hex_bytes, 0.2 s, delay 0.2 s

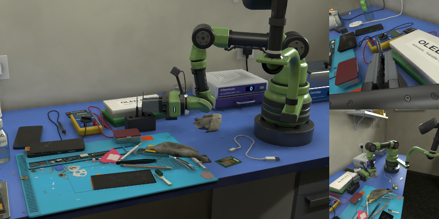R -47 448 1258, -100 7 2, 2 -1 100, 7. Camera 529, 1 34 94, 100 -2 0

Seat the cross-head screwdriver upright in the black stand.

7C37FF804800800800FFF
